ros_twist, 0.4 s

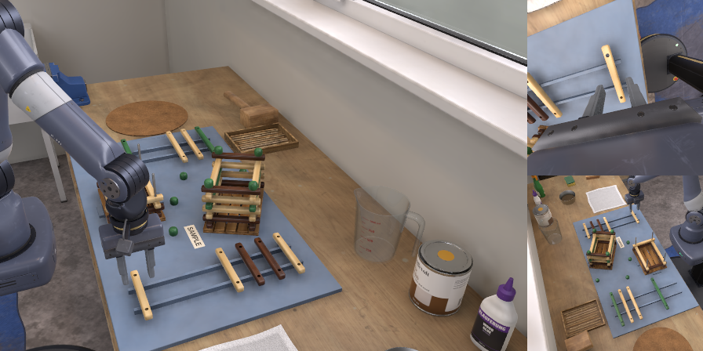R 329 -291 90, 0 -1 -100, -100 0 0, 40. Base. Camera 237 -1071 794, 36 77 -53, 91 -41 2

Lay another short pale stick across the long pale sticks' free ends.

twist: {linear: {x: 0.001, y: -0.001, z: -0.100}, angular: {x: 0.00, y: 0.00, z: 0.00}}
gripper: {position: 0.040}
cmd_vel: {linear: {x: 0.000, y: 0.000}, angular: {z: 0.000}}
